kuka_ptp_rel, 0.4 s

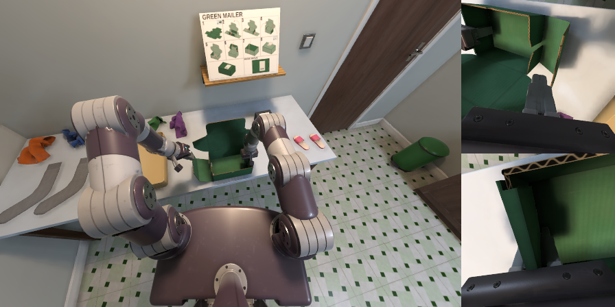R joints -11 71 8 79 0 22 -3, 501 -106 800, 0 0 -100, -23 97 0, 13. L joints 17 9 47 103 71 27 -72, 418 200 986, 29 -36 -89, -12 90 -41, 0. Torso joints 787. Base. Head 0 57. Camera 12 1 1649, 54 0 -84, 0 -100 0

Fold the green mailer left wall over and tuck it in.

R: PTP_REL {A1 0.02, A2 -0.07, A3 0.05, A4 0.12, A5 0.03, A6 -0.13, A7 -0.04}
R: GRIP(7.3)
L: PTP_REL {A1 15.58, A2 10.32, A3 3.32, A4 -9.94, A5 -4.46, A6 12.00, A7 -11.51}
L: GRIP(0.1)
